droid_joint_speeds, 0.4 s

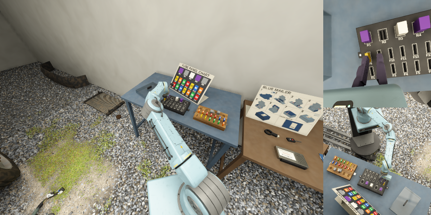R joints -25 76 -65 59 -114 -51 33, 816 -56 94, 42 -38 -82, -66 -75 0, 19. Torso joints 540. Base. Head -12 43. Camera 21 168 714, 72 -15 -68, -20 -98 0

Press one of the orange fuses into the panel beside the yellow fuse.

[0.02, -0.33, 0.20, 0.82, 0.20, 0.52, -1.02, 0.74, 0.000, 0.000, 0.000, 0.000, 0.00, 0.00]
